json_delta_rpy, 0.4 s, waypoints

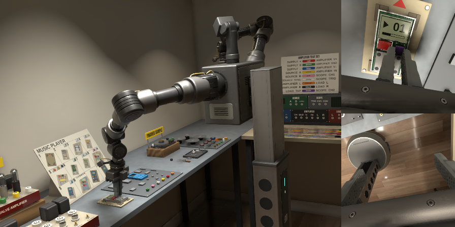R 304 -465 436, 0 0 -100, 0 -100 0, 110. L 423 510 31, 12 1 -99, 4 -100 0, 12. Base. Camera -643 1602 623, 55 -82 -16, -83 -55 -9

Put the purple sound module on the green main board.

{"right": {"position": {"x": 1.0, "y": -0.4, "z": -0.5}}, "left": {"position": {"x": 1.2, "y": -0.3, "z": -3.0}, "grip": 0.09}, "base": {"forward": 0.2, "left": 0.0, "turn_left": 0.0}}
